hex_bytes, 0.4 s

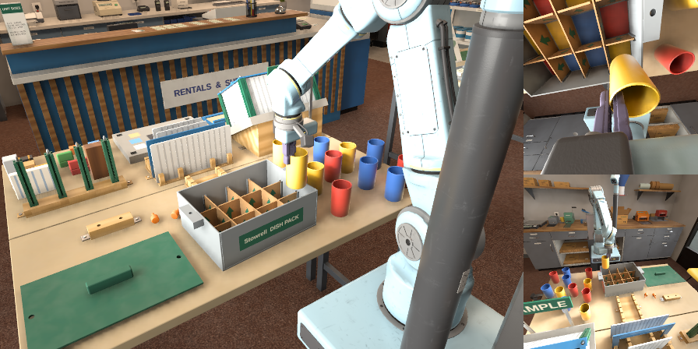R 54 447 859, 0 100 0, 81 0 59, 4. Base. Camera 661, -1 50 87, 100 3 0

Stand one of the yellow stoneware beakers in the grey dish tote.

7F38089CC7ED7EF81EFFF800800800
